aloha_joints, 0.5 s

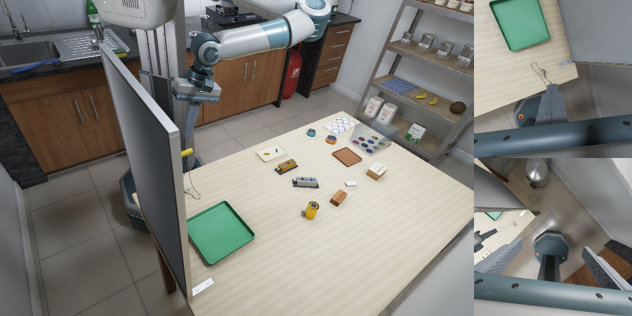R joints 119 9 -88 89 -61 97 -98, 520 52 650, 0 0 -100, 0 -100 0, 128. L joints 26 82 -44 133 -110 68 -86, 424 387 271, 20 -17 -97, 67 -70 26, 0. Torso joints 888. Camera 1044 713 796, -72 -18 -67, -31 95 7
[0.448, 1.423, -0.762, 2.324, -1.926, 1.180, -1.502, 0.00, 2.082, 0.161, -1.532, 1.557, -1.065, 1.690, -1.705, 1.00, 0.888]

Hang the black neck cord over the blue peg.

[0.576, 1.492, -0.622, 2.309, -1.689, 1.169, -1.523, 0.00, 2.082, 0.161, -1.532, 1.557, -1.065, 1.690, -1.705, 1.00, 0.888]
